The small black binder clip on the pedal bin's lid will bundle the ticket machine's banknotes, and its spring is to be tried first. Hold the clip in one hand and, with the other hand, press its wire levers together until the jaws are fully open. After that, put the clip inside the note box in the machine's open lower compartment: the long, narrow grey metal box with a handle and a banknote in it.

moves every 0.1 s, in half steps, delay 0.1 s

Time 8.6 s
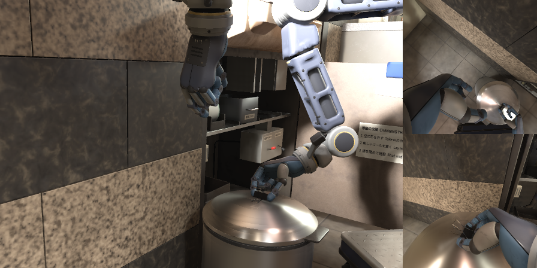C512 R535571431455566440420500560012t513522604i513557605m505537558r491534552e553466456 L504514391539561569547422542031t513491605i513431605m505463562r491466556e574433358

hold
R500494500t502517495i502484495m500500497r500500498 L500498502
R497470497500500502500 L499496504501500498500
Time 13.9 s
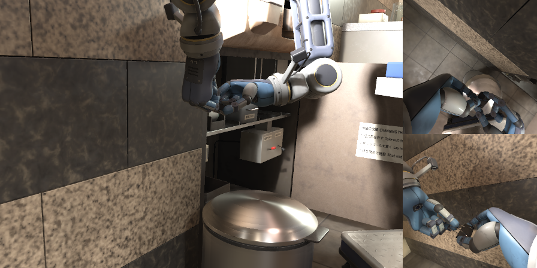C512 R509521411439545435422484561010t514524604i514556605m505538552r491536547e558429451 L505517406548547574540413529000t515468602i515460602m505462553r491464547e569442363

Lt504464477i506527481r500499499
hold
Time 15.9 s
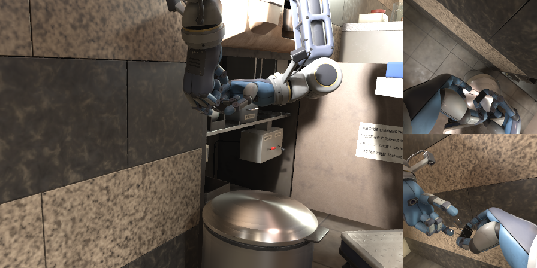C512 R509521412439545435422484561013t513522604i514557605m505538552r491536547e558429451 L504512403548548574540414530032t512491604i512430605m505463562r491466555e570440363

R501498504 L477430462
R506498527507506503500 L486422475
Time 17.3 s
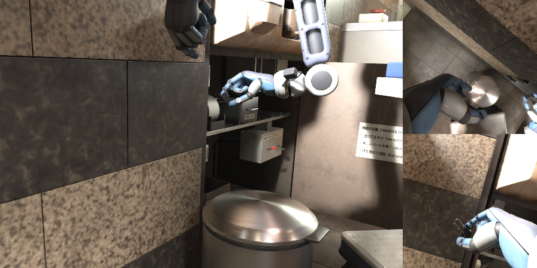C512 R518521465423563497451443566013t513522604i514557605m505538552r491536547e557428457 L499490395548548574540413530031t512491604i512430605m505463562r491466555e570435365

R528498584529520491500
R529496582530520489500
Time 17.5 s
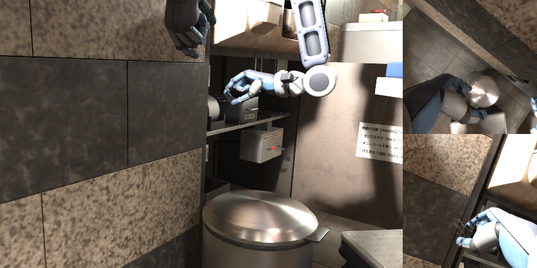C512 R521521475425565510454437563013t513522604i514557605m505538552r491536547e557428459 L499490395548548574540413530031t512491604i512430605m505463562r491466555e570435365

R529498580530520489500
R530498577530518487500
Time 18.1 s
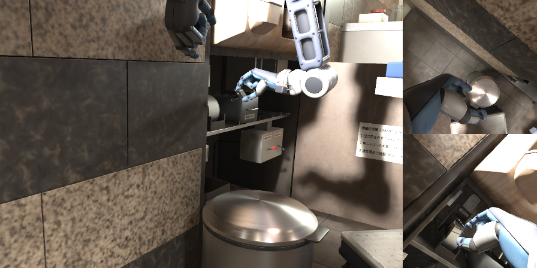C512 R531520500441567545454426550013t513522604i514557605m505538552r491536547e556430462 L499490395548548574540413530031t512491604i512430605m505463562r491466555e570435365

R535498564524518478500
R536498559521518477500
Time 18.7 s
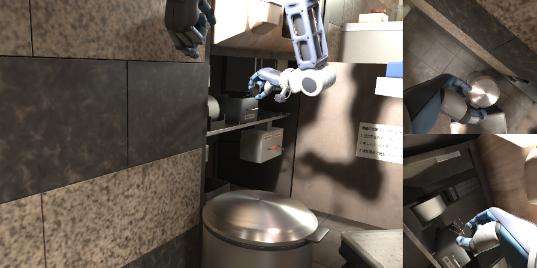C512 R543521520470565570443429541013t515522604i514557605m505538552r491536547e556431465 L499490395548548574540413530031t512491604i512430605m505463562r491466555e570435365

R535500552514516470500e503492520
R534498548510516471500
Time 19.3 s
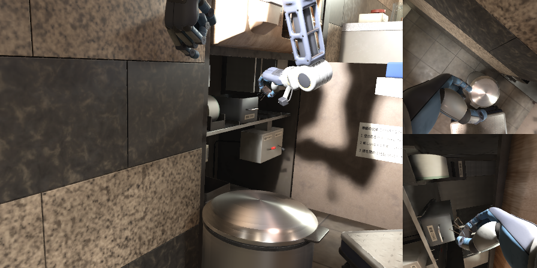C512 R554521535499561579431442544013t515522604i514557605m505538552r491536547e557429469 L499490395548548574540413530031t512491604i512430605m505463562r491466555e570435365

Rt500518495
R502500500
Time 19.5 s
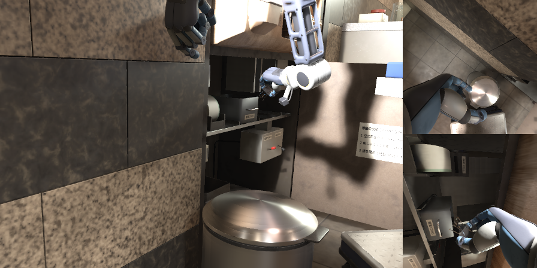C512 R555520536502560580430444544013t515522604i514557605m505538552r491536547e557429469 L499490395548548574540413530031t512491604i512430605m505463562r491466555e570435365

hold
hold
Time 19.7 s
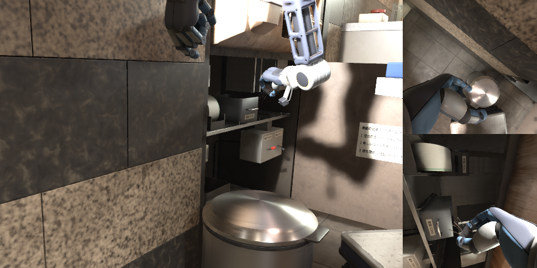C512 R555521536502560580430444544013t514522604i514557605m505538552r491536547e557429469 L499490395548548574540413530031t512491604i512430605m505463562r491466555e570435365

hold
R502500500 L502500500
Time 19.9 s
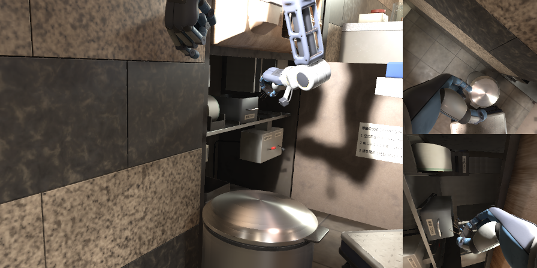C512 R555521536502560580430444544013t513522604i514557605m505538552r491536547e557429469 L499490395548548574540413530031t512491604i512430605m505463562r491466555e570435365

R502506500e500508500 L502506500e498512500
R500514500e500516500 L502514500e498520500
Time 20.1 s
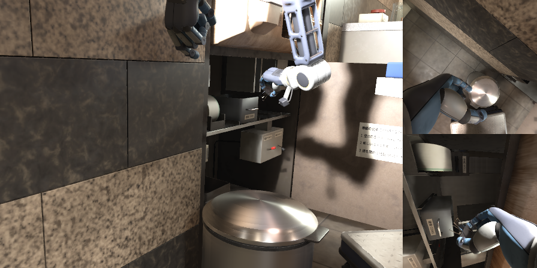C512 R555521536502560580430444544013t513522604i514557605m505538552r491536547e557430469 L499491395548548574541414530031t512491604i512430605m505463562r491466555e570436365

R500524500e500524500 L502522500e499528502
R500530500e500532500 L502530500e499534502
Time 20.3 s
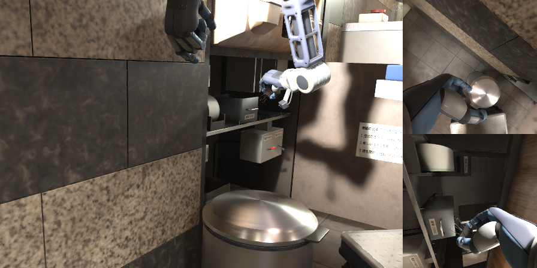C512 R555524536502560580430444544013t513522604i514557605m505538552r491536547e557432469 L499493395548548574540413530031t512491604i512430605m505463562r491466555e570439365

R502538500e500540500 L502538501e498542500
R502544501e498548500 L502546501e498548500
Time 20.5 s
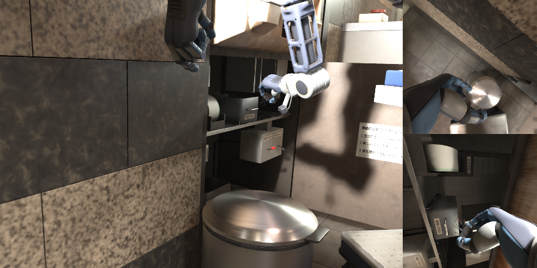C512 R555528536502560580430444544013t513522604i514557605m505538552r491536547e557437470 L499498395548548574540413530031t512491604i512430605m505463562r491466555e570443365

R502554501e496556501 L502552500e498552500
R500550500e498554500 L500550500e498550500
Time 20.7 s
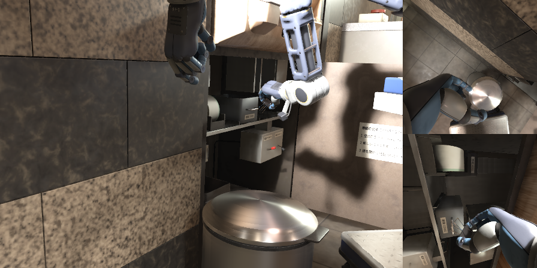C512 R555534536502560580430444544013t513522604i514557605m505538552r491536547e557443470 L499503395548548574540413530031t512491604i512430605m505463562r491466555e570448365

R500542500e498544500 L500542500e498544500
R502532500e500534500 L502532500e500536502
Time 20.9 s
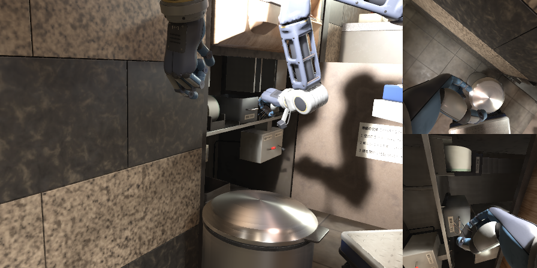C512 R555539536502560580430444544013t513522604i514557605m505538552r491536547e556447470 L499508395548548574540414530031t512491604i512430605m505463562r491466555e570453365

R502534500e502536500 L502534500e500538502
R502540500e500542500 L502538501e500544500
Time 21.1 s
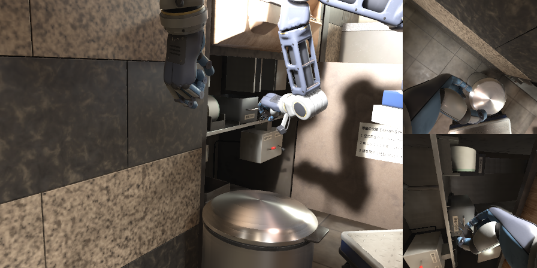C512 R555543536502560580430444544013t513522604i514557605m505538552r491536547e556451470 L499512395548548574541414530031t512491604i512430605m505463562r491466555e570457365

R500542500e500544500 L502542501e500546500
R500542500e500546500 L502542500e498546500
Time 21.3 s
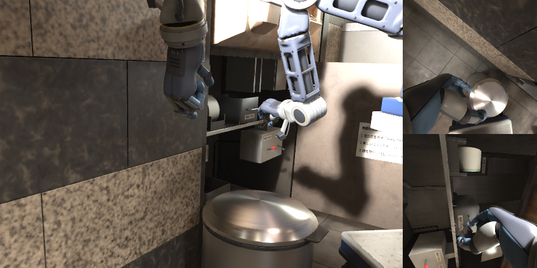C512 R555548536502560580430444544013t513522604i514557605m505538552r491536547e556456470 L499517395548548574540413530031t512491604i512430605m505463562r491466555e570461365

R500540500e500542498 L502540500e499544502
R502542500t503518494e500544498 L502540500e499544502
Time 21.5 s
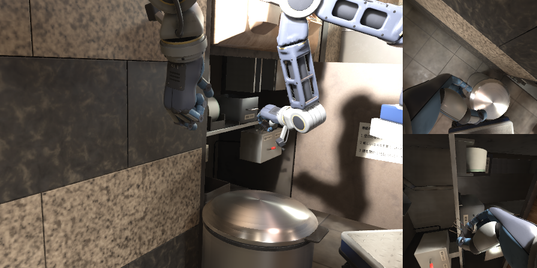C512 R555552536502560580430444544013t513522604i514557605m505538552r491536547e556461470 L499522395548548574540413530031t512491604i512430605m505463562r491466555e570466365

R502540501e500542500 L500538500e499546502
R502538501e500540500 L500538500e498544500
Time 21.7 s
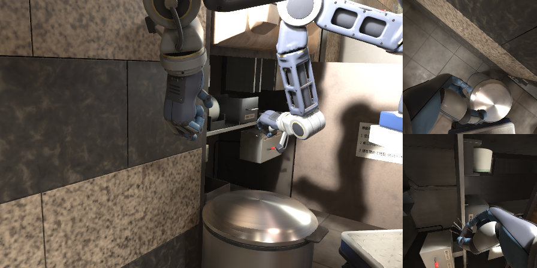C512 R555557536502560580430444544013t514522604i514557605m505538552r491536547e556465470 L499526395548548574540413530031t512491604i512430605m505463562r491466555e570471365

R500536500e500538500 L502536500e500540500
R500538500e500540500 L502536500e500540500
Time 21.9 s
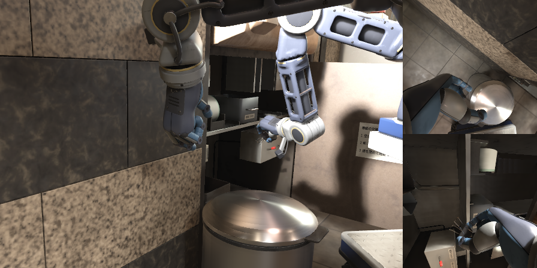C512 R555561536502560580430444544013t515522604i514557605m505538552r491536547e556469470 L499530395548548574540413530031t512491604i512430605m505463562r491466555e570475365

R500538500e500538500 L502536500e500542500
R502538500e500542500 L502540501e500542500
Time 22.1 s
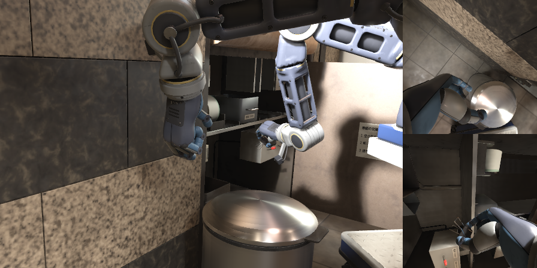C512 R555565536502560580430444544013t515522604i514557605m505538552r491536547e556474470 L499534395548548574540414530031t512491604i512430605m505463562r491466555e570479365

R502542500e500544500 L502542501e498544500
R502542500e500544500 L500540500e499546502
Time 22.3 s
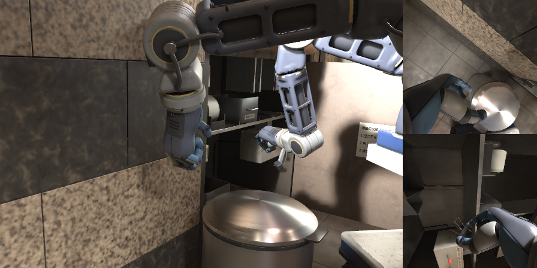C512 R555570536502560580430444544013t515522604i514557605m505538552r491536547e556478470 L499539395548548574540413530031t512491604i512430605m505463562r491466555e570483365

R500540500t500518495e500542500 L500540500e499546502
R500538500e500540500 L502540500e500542500
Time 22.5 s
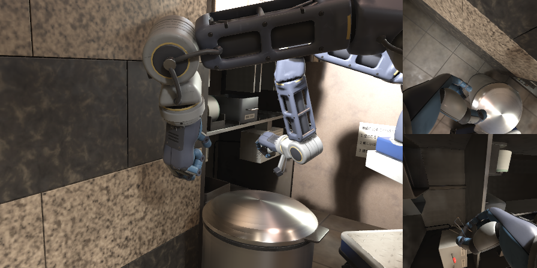C512 R555574536502560580430444544013t515522604i514557605m505538552r491536547e556483470 L499544395548548574540413530031t512491604i512430605m505463562r491466555e570488365

R500538500e500540500 L502538500e500540500
R502538500e500542500 L502536500e500542500
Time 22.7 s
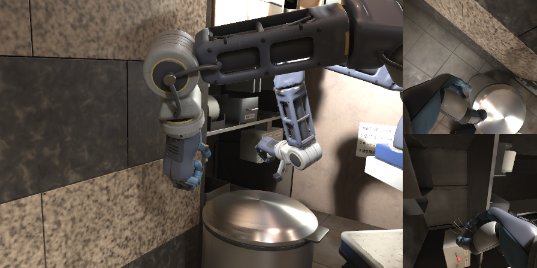C512 R555579536502560580430444544013t514522604i514557605m505538552r491536547e556487470 L499548395548548574540413530031t512491604i512430605m505463562r491466555e570492365

R502540500e500544500 L500540502e499544502
R500538500e500540500 L500538500e499544502
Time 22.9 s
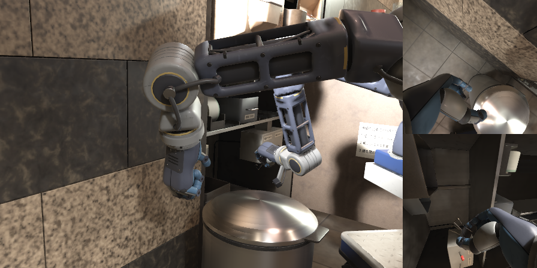C512 R555583536502560580430444544013t514522604i514557605m505538552r491536547e556491470 L499552395548548574540413530031t512491604i512430605m505463562r491466555e570497365

R500538500e500540500 L500536500e500542500
R500536500e500540500 L502536500e500540500
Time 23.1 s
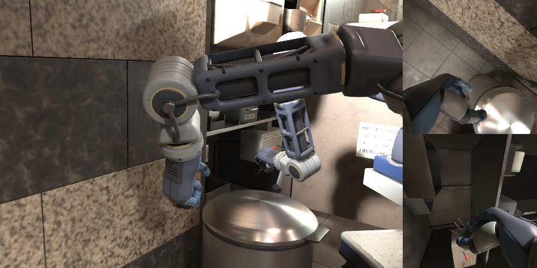C512 R555587536502560580430444544013t514522604i514557605m505538552r491536547e556496470 L499556395548548574541414530031t512491604i512430605m505463562r491466555e570501365

R500532502e502536500 L502534500e500538502
R500524502e504526499 L502524500e500534502
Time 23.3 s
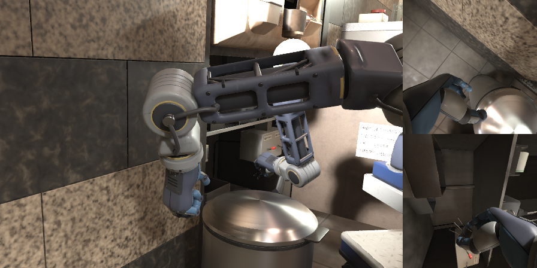C512 R555591536502560580430444544013t514522604i514557605m505538552r491536547e557499470 L499560395548548574540413530031t512491604i512430605m505463562r491466555e570505365

R502516500e504518499 L500514500e500524502
R501508498 L500506500e502512501
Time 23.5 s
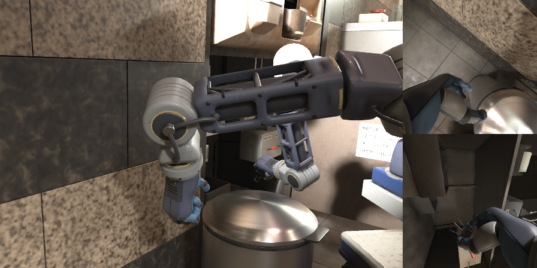C512 R555593536502560580430444544013t514522604i514557605m505538552r491536547e557501470 L499562395548548574540414530031t512491604i512430605m505463562r491466555e570508365

hold
R500500500
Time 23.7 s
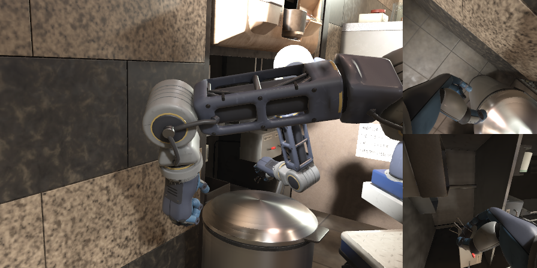C512 R555593536502560580430444544013t514522604i514557605m505538552r491536547e557501469 L499562395548548574541414530031t512491604i512430605m505463562r491466555e570508365

hold
hold
R482516521504494499500
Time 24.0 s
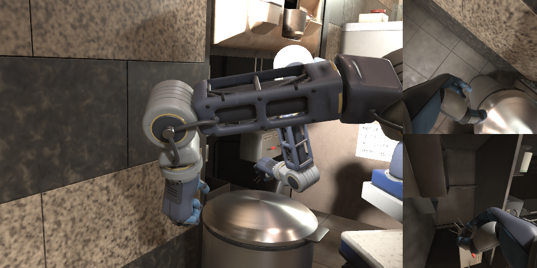C512 R555593536502560580430444544013t514522604i514557605m505538552r491536547e557501469 L499563395548548574540414530031t512491604i512430605m505463562r491466555e570508366

R463532543505486497500
R448540561506478492500
